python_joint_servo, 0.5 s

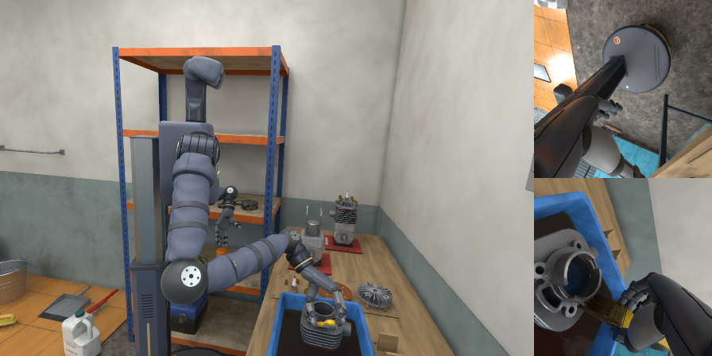R joints -7 43 -16 119 -11 -91 36, 395 -425 125, -19 -54 -82, 94 -33 1, 31, tips 14 24 124, 20 70 125, 4 70 125, -13 65 122, -28 88 110. L joints -39 14 9 136 54 -102 136, 197 150 119, 26 -88 -40, 57 -20 80, 96, tips 15 12 123, 21 -106 124, 4 -106 125, -13 -107 122, -28 -104 102. Torso joints 827. Base. Camera 116 -969 602, 20 96 -18, 98 -19 5
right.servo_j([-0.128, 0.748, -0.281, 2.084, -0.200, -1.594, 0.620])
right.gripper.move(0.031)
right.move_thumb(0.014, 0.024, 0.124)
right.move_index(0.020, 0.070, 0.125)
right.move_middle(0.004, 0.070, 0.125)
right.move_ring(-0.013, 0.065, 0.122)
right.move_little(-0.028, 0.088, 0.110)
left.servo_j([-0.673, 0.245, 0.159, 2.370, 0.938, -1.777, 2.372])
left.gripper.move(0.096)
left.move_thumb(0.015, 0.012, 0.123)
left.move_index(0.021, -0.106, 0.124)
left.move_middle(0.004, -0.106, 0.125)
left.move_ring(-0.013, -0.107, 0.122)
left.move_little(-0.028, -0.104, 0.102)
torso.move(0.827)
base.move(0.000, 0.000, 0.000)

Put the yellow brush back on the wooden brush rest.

right.servo_j([-0.154, 0.745, -0.276, 2.109, -0.213, -1.606, 0.624])
right.gripper.move(0.016)
right.move_thumb(0.018, 0.066, 0.105)
right.move_index(0.020, 0.044, 0.115)
right.move_middle(0.005, 0.055, 0.119)
right.move_ring(-0.013, 0.059, 0.120)
right.move_little(-0.027, 0.088, 0.110)
left.servo_j([-0.671, 0.245, 0.159, 2.369, 0.938, -1.777, 2.373])
